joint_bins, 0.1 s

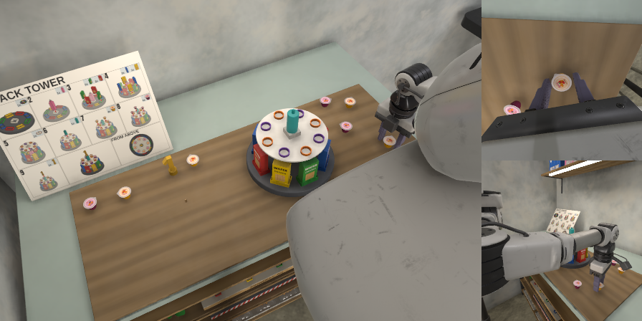R joints 102 89 -93 109 -92 88 82, 563 -347 33, 0 0 -100, -97 -26 0, 43. Torso joints 603. Base. Camera 82 297 862, 58 -22 -78, -42 -91 -6

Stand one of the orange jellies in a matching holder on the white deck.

128 128 128 128 128 128 128 76 128 128 128 128
